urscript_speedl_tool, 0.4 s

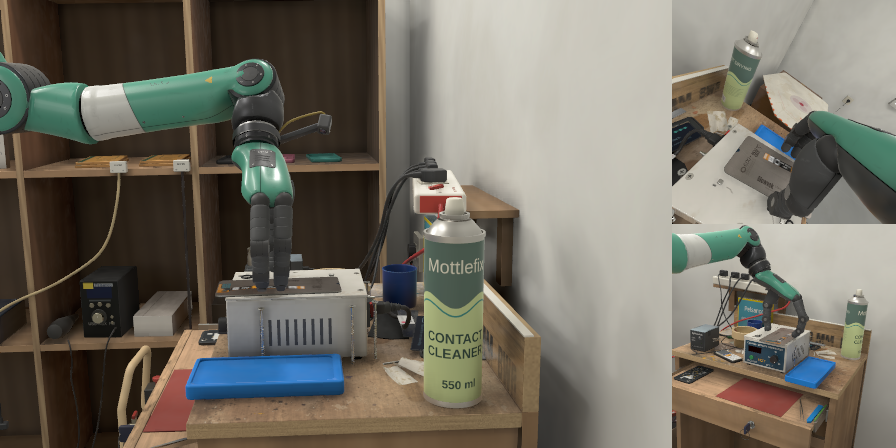R -86 222 921, 0 100 -1, 7 -1 -100, 72, tips 21 11 153, 30 104 154, 6 104 155. Camera 340, 0 18 98, 100 2 0

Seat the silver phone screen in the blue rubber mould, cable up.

speedl(in_tool([0.001, 0.001, 0.022, 0.00, 0.00, 0.00]), a=5)
rq_move(100)
set_thumb([0.000, 0.000, 0.000])
set_index([0.000, 0.000, 0.000])
set_middle([0.000, 0.000, 0.000])
